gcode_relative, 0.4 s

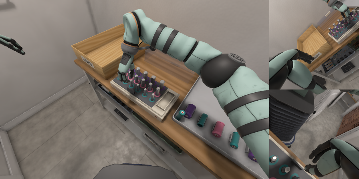R 506 49 956, 16 -14 -98, -76 61 -21, 15, tips 13 26 105, 18 53 105, 4 53 105. L 438 432 1094, 0 0 -100, -87 50 0, 81, tips 13 10 103, 18 -89 104, 3 -90 105. Base. Head 3 40. Camera 183 7 1292, 61 4 -79, 5 -100 -1

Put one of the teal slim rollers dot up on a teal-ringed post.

T1 G91 G1 X-0.5 Y0.0 Z0.6 A0.0 B0.0 C0.0 S22.7
T1 M100 (thumb) -1.0 -9.6 1.5
T1 M100 (index) -1.4 10.7 2.8
T1 M100 (middle) -0.5 -7.4 -6.6
